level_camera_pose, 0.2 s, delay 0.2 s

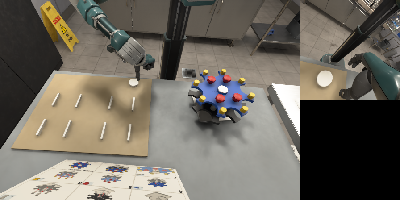R -20 509 539, 2 100 1, 39 -2 92, 71, tips 15 4 124, 24 89 125, 6 90 125, -10 41 66, -22 39 60. Base. Camera 611, 3 81 59, 100 -4 0
R495627385502600501539498592071t500500500i500500500m500500500r500500500l500500500 B500500500

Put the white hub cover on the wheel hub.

R483639387501600500527500596071i500501500
